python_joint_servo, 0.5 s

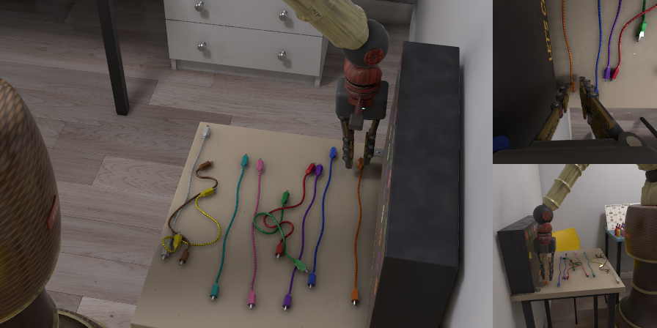R joints -19 61 18 58 -1 39 -63, 743 249 803, 6 1 -100, -99 12 -6, 20. Torso joints 324. Camera 603 -798 1878, -5 68 -73, 100 7 -1
arm.servo_j([-0.339, 1.065, 0.318, 1.021, -0.019, 0.673, -1.097])
arm.gripper.move(0.020)
torso.move(0.324)

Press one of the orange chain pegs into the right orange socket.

arm.servo_j([-0.335, 1.118, 0.314, 0.980, -0.019, 0.666, -1.101])
